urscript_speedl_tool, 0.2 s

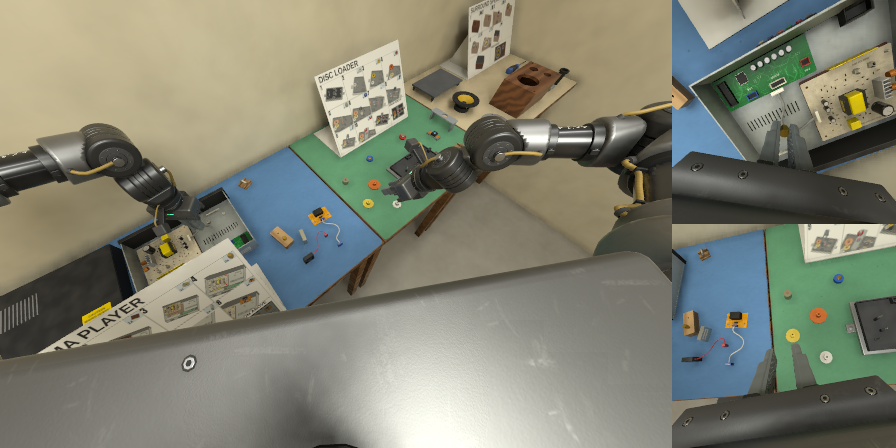R 157 526 406, -40 82 41, 71 0 70, 22. L -414 586 313, 0 100 0, -100 0 2, 12. Base. Camera 701, 0 88 48, 100 0 0

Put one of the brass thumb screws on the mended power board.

speedl(in_tool([0.000, 0.000, 0.000, 0.00, 0.00, 0.00]), a=5) # right
rq_move(203) # right
speedl(in_tool([0.149, 0.112, 0.087, -0.01, 0.01, -1.23]), a=5) # left
rq_move(254) # left
set_base([0.000, 0.000, 0.00])
